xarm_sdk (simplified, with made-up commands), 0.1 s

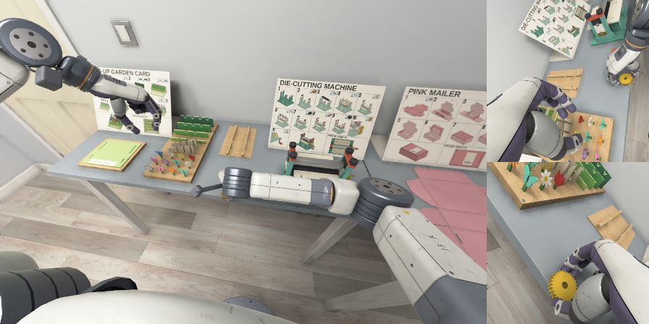R 455 156 14, 2 1 -100, 88 48 2, 36, tips 15 21 124, 23 72 125, 6 72 125, -10 40 62, -21 40 56. L 445 368 272, 0 0 -100, -69 72 0, 31, tips 15 -24 125, 24 -70 126, 7 -69 125, -10 -40 66, -21 -39 59. Base. Camera 128 18 541, 67 16 -72, 23 -97 0
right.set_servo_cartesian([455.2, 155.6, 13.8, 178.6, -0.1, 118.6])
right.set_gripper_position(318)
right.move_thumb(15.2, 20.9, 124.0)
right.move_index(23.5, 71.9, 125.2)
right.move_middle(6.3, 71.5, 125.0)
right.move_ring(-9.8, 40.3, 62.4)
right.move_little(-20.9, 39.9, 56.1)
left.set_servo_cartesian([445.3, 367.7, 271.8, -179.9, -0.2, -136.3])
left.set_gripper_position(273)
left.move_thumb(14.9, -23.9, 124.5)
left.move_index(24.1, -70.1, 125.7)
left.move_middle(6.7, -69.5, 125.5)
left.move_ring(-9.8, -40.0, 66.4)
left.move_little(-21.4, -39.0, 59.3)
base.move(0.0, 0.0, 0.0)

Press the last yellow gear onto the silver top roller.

right.set_servo_cartesian([455.2, 155.6, 16.9, 178.6, -0.1, 118.6])
right.set_gripper_position(185)
right.move_thumb(17.1, 41.2, 119.1)
right.move_index(22.3, 59.9, 123.2)
right.move_middle(6.2, 60.6, 122.0)
right.move_ring(-9.8, 40.3, 59.4)
right.move_little(-20.9, 39.9, 54.1)
left.set_servo_cartesian([445.5, 367.6, 271.8, -179.9, -0.2, -136.3])
left.set_gripper_position(275)
left.move_thumb(14.7, -23.8, 124.3)
left.move_index(24.1, -70.0, 125.7)
left.move_middle(6.7, -69.4, 125.5)
left.move_little(-21.3, -39.1, 59.6)
